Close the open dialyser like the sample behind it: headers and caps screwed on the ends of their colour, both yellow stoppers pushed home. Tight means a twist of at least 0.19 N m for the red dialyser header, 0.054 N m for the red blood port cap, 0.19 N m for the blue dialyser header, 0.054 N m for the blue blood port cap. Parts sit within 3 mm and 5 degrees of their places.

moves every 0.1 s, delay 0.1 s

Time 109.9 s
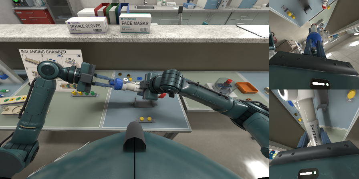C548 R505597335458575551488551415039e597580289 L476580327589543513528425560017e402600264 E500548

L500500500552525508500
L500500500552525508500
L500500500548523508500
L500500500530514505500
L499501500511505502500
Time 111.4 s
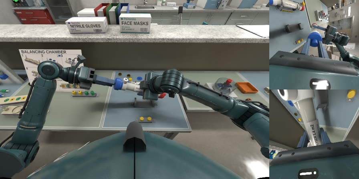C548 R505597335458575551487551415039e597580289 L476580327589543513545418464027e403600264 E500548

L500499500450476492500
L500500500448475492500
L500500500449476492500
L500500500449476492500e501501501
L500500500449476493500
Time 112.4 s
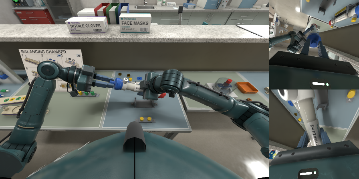C548 R505597335458575551487551415039e597580289 L476580327589544513479514597027e401599264 E500548

L500500500449476492500
L500500499449476492500
L500500500452477493496
L500500500470486496500
L500499500490495498496
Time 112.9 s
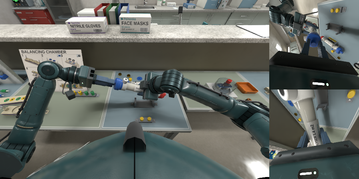C548 R505597335458575551487551415039e597580289 L476580327589543513455585527025e400599264 E500548

L500500500499499500496
L500500500501500500496
L500500500500500500496
L500500500500500500496
hold
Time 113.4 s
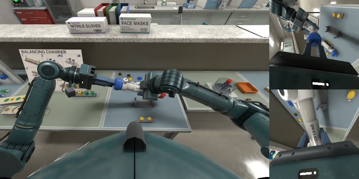C548 R505597335458575551488551415039e597580289 L476580327589543513455587518017e400598264 E500548

L500500500504502501496
L500500500522511503500
L500500500541520506500
L500501500549523508500
L500501499550524508500e504503500
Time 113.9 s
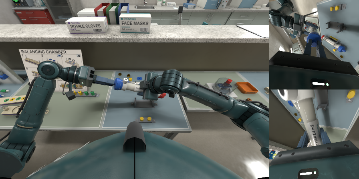C548 R505597335458575551487551415039e597580289 L476580327589543513457574552017e400599264 E500548

L500500499551524508500
L500500500551524508500
L500500500551524508500
L500501500552525508500
L500501500551525508500
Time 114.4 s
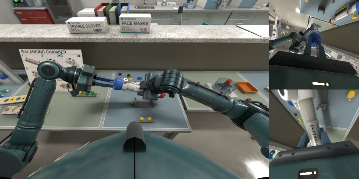C548 R505597335458575551488551415039e597580289 L476580327589543513491489599017e401599264 E500548

L500500500551524509500
L500500499551524508500e503502500
L501500499552524508500
L501501500551524508500
L500501500551525508500
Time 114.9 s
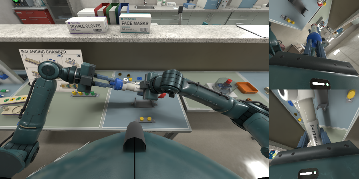C548 R505597335458575551488552415039e597580289 L476580327589543513535415540017e403600264 E500548

L500501500551525508500
L500500500547522508500
L500500499529514505500
L500501499510505502500
hold
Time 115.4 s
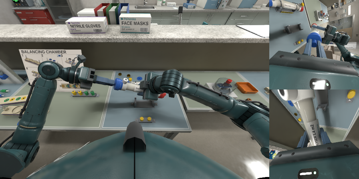C548 R505597335458575551488552415039e597580289 L476580327589543513543424451017e402600264 E500548

hold
L500500500500500501510
hold
L500500500500500500500
hold
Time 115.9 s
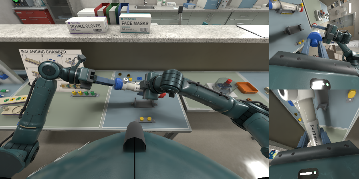C548 R505597335458575552487551415039e597580289 L476580327589544513544426449027e402600264 E500548

L500500500496498499500
L500499500478489497500e502502501
L500499500459480494500
L500500500451477492500
L500500500449476492500
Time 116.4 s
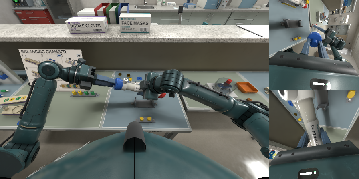C548 R505597335458575551487551415039e597580289 L476580327589543513545412483027e403600264 E500548

L500500500449476493500
L500500500449476493500
L500500500449476492500e501500499
L500499500449476492500
L500500500449475492500
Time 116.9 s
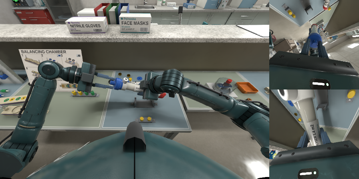C548 R505597335458575551487551415039e597580289 L476580327589543513518441578027e402599264 E500548

L500500500449475493500
L500500499449476492500
L500500500449476492500e501501500
L500500500449476492500
L500500500449476492500
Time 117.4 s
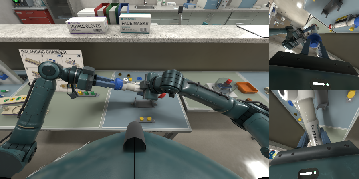C548 R505597335458575551487551415039e597580289 L476580327589543513471533590027e401599264 E500548

L500500499449476492500
L500500500452477493496
L500500500470486496500
L500500500490495499496
hold
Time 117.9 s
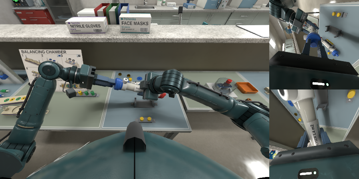C548 R505597335458575551487551415039e597580289 L476580327589544513455587520023e400599264 E500548

L500500500500500500496
hold
L500500500500500500496
hold
L500500500504502500496
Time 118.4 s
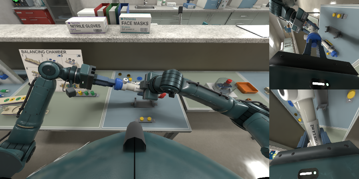C548 R505597335458575551487551415039e597580289 L476580327589544513455587518017e400599264 E500548

L500500500521510503500
L500500500539518506500e504503500
L500500500547522507500
L500500500548523508500
L500500500548523508500
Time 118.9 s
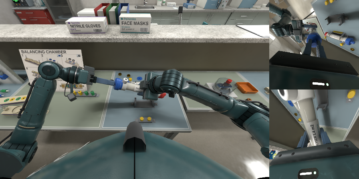C548 R505597335458575552487551415039e597580289 L476580327589543513462556574017e401599264 E500548

L500500499548523508500
L500501499549523507500
L500501500549524507500
L500500500548523508500
L500500500548523508500e503502501
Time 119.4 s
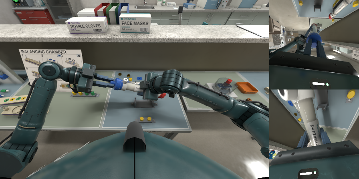C548 R505597335458575551488551415039e597580289 L476580327589543513502468595017e402600264 E500548

L500500499549523508500
L500501500549523508500
L500501500548523508500
L500500500547522508500
L500500499540519507500
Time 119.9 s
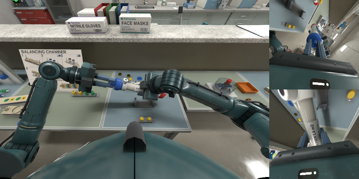C548 R505597335458575551488552415039e597580289 L476580327589543513539411523017e402600264 E500548

L500501499532515505500
L500501500523512504500
L500500500517509503500e503501502
L500500500510505502500
hold
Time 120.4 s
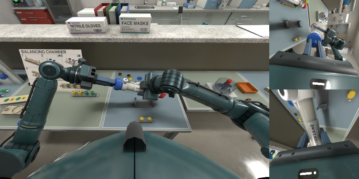C548 R505597335458575552488552415039e597580289 L476580327589543513545416469017e403600264 E500548

hold
L500501499500500500510
hold
L500500500500500501500
hold
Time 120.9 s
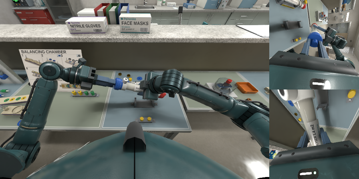C548 R505597335458575552487551415039e597580289 L476581327589543513545417468027e403601264 E500548

L500500500496498500500
L500500500478490497500
L500500500459480494500
L500500500451476492500
L500500499453477492496
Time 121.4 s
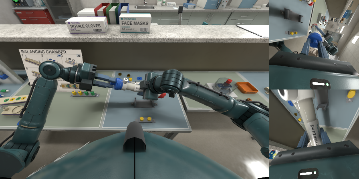C548 R505597335458575551487551415039e597580289 L476581327589544513542410514027e403600265 E500548

L500499500470486495500
L500499500490496499496
L500500500
L500500500500500500496
hold
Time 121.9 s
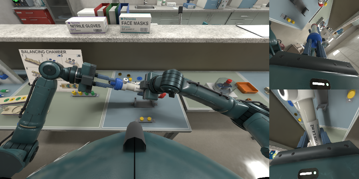C548 R505597335458575551488551415039e597580289 L476580327589544513531420552017e402600264 E500548

L500500500501500500496
hold
L500500499502501500496
L500500499512506502500
L500500500522510504500e503502500
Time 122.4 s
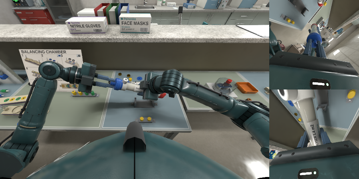C548 R505597335458575552488552415039e597580289 L476580327589543513532419548017e402600264 E500548

L500500500522511503500
L500501499517509503500
L500501500510505502500
hold
hold
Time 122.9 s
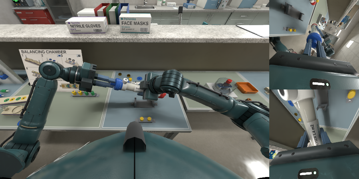C548 R505597335458575552488552415039e597580289 L476580327589543513541410517017e403600264 E500548

L500500499501501500500
L500500499505502501500
L500500500514506502500
L500500500523511504500
L500501500522511504500
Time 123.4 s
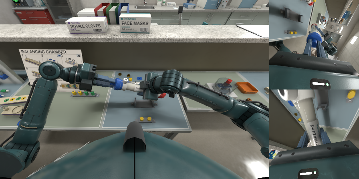C548 R505597335458575552487552415039e597580289 L476580327589543513543410500017e403600264 E500548

L500501500517508503500
L500500500510505501500
L500500500504502501500
hold
hold
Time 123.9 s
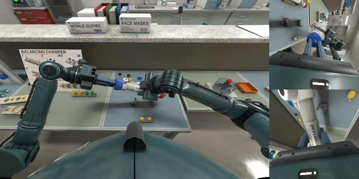C548 R505597335458575552487552415039e597580289 L476580327589543513545414476017e403600264 E500548

L500500500500500500525
hold
hold
hold
hold
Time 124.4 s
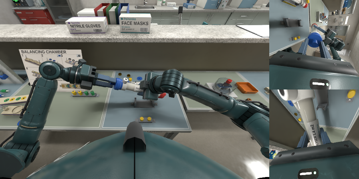C548 R505597335458575551487551415039e597580289 L476580327589543513545414477042e403600264 E500548

hold
L496498499
L489495498
L478490497501499502500
L467486496503499506500
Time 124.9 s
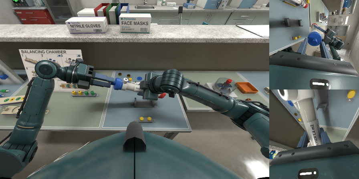C548 R505597335458575551487551415039e597580289 L473579327589544513546414476042e401599264 E500548

R502504501500501497500 L462492497507497516500
R507513502500502492500 L461507501512494531500e471474500
R512525504499505484500 L470523506514494539500
R518535507497508475500 L485535509513495539500
R519535507496508474500 L496536509509496532500
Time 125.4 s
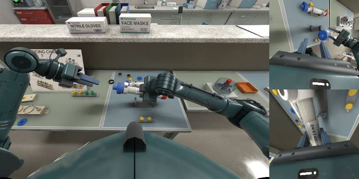C548 R509606337475582552492552415039e595580291 L455583328556577531582452469042e388588264 E500548

R515526504497506481500 L500527507505497520500
R509516502499503489500 L501516504503499511500
hold
hold
R500499499
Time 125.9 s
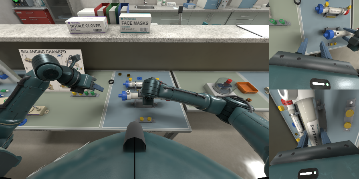C548 R514616338501586550499550414039e587580295 L454593330532587538593479469042e388585268 E500548

hold
R500503504
R501508512
R501517517501501500500
R501527519502501499500
R500533515
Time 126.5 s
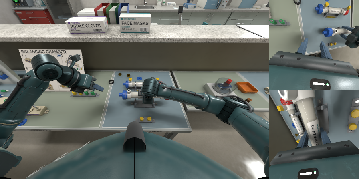C548 R515620343501586551499551414039e586581295 L454593330533587538593479469042e388585268 E500548

R500533508
R500526502
R500518499
R500513499
R500510500
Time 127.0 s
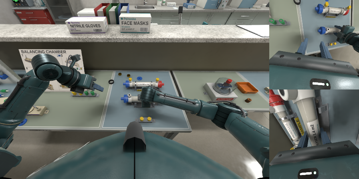C548 R515636347502586552499552414039e584586292 L454593330533587538593479469042e388585268 E500548

R500507500e499500500
Re500498501
hold
hold
R500500500500500500500
hold
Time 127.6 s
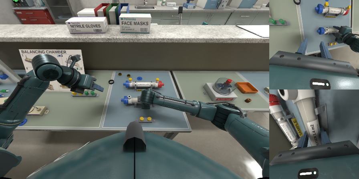C548 R514639347501585552499552415039e584587292 L454593330533587538593479469042e388585268 E500548

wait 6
R500500500500500500519
hold
hold
hold
R500498499
R500492494
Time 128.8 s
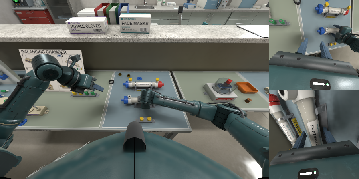C548 R514639347501585552499552415058e584587292 L454593330533587538593479469042e388585268 E500548

R500484488500500499500
R500473482499497498500
R500468477499489496484
R502476476498473490500
R505487478497459485500
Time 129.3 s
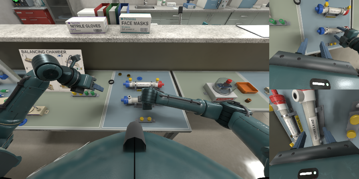C548 R515628339500586552507552415056e588584293 L454593330533587538593479469042e389585268 E500548

R506495479497452483500
R506500481499451484500
R507502483501451485500
R507503484502451486500
R506504484504451487500
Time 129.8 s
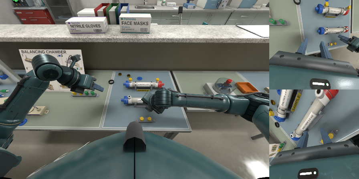C548 R518625328483589543582537456042e601571292 L454593330533587538593479469042e388585268 E500548

R506504483507450488500
R507504483508450489500
R508504482509451490500e518477491
R508504482511454492500
R508504482511457494500
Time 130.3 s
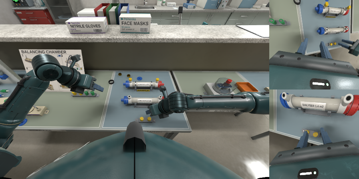C548 R522627319467589532587516547042e612559288 L454593330533587538593479469042e388585268 E500548

R508504484509467496500
R506503488507478497500
R503502494504489498500
hold
hold
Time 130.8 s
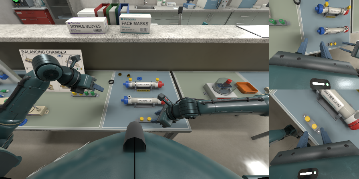C548 R525629312457587526551499586042e617554283 L454593330533587538593479469042e388585268 E500548

R500501500
R496508503
R491516506
R488521508499501501500
R488522508
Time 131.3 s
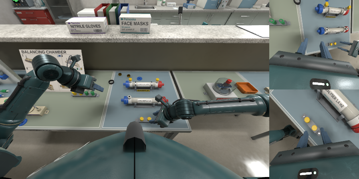C548 R523634313458587526551500586042e615556285 L454593330533587538593479469042e388585268 E500548

R491517506
R494512503
R497506502
hold
hold
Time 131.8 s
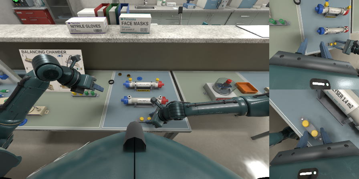C548 R519641316457587525552501585042e610561289 L455593330533587538593479469042e388585268 E500548

hold
R500501500501499500500
R500501499501499500460
R500501499500499500460
R500500500500500500463
hold
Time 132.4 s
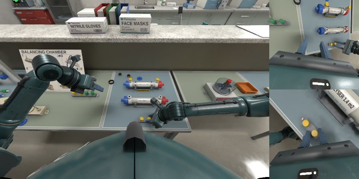C548 R519641315457586525551500586023e610562289 L454593330533587538593479469042e388585268 E500548

hold
hold
R500499500 L501501500
R500493500 L507505497500501501500
R501484500500502499500 L515511494501502501500
R501474501500504499500 L524517491502504502500
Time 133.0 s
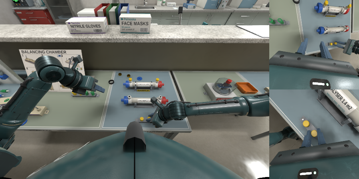C548 R519639316457587526552500586020e610561288 L457595329532587538592480468042e389586268 E500548

R502465503500506500500 L532523487502506503500
R508458508499509500500 L537526485503508503500
R516456516500511500500 L540528484504509504500e523520502
R526465526500512500500 L541528484504510505500e525520503
R534477534500513500500 L541528484504511505500e525517503
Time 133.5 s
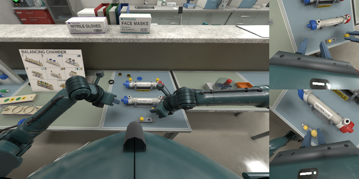C548 R524618321462587532564500576020e615551287 L476609321532587538588488454042e398594269 E500548

R536489537500511500500 L540528484504511504500e525515502
R535497536500509500500 L541529484504510504500e526515501
R527502528501506500500 L539527485503508504500e526514501
R518504518501504500500 L534524486502507503500e524512500
R510503509 L526519489502505502500
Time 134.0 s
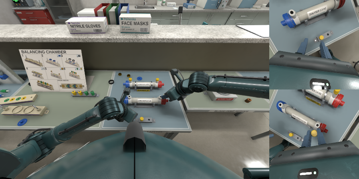C548 R541614339468587538576500564020e621545280 L498624313532587538579498438042e412603270 E500548

R503501503 L518512493501503501500
L509506496
hold
hold
hold
L500500500
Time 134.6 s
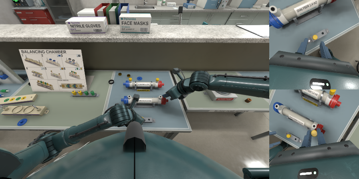C548 R543614340468586539577500564020e621545279 L505628310532587538576500435042e419605270 E500548

L501501500
L505508502
L509517504
L511522507
L511523509
L509518508
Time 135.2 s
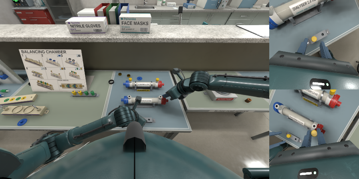C548 R543614340468586539577500564020e621545279 L508635312532587538576500435042e421606270 E500548

L506513505
L502506502501500499500
L500501501
hold
hold
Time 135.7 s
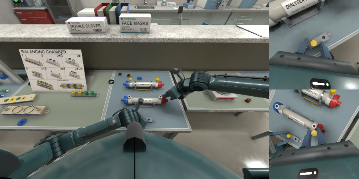C548 R543614340468586539577500564020e621545279 L510641315533586538576500435042e423607270 E500548

hold
L500500500
L500501500
L500502500499500500500
L500502500499500500460e502502497
L500501500500500500460
L500501499500500500461
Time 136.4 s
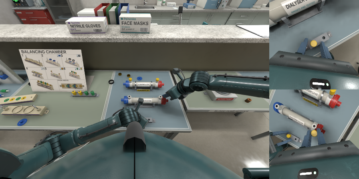C548 R543614340468586539577500564020e621545279 L511641315533587538576500435039e423607269 E500548

hold
hold
hold
L500496500
L500488500500499501500
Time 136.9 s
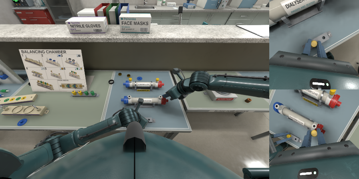C548 R543614340468586539577500564020e621545279 L511641315533586538576500435020e423607269 E500548

L499477500500498500500
L499468501500497500500
L495460506500496500500
L488455513499495500500e505491517
L479459523499495500500e499489517
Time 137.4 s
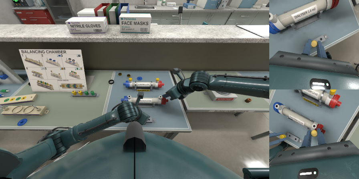C548 R543614340468586539577500564020e621545279 L509627316531587540579500439020e425605274 E500548

L471470533500494500500e490487515
L466483539501494500500e483486510
L465493539500495500500e480488505
L470499533500496500500
L478502525
